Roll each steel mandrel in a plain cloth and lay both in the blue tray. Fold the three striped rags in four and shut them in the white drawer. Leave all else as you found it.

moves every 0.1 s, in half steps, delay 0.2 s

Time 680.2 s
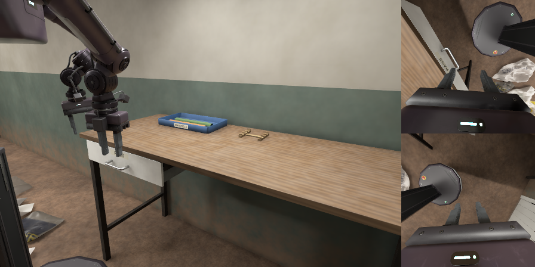C517 R436565410502600505597500476036e442465339 L385566473506599509411510456060e380478539

done
